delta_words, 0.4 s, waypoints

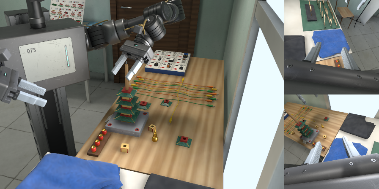R -287 374 617, 77 58 28, 35 0 -94, 57. L -65 374 775, -52 57 -63, -77 0 64, 56. Base. Camera 762, 0 51 86, 100 -1 0

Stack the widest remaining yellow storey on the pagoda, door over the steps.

R right 0 L right 0 tipaway 0 B488499639
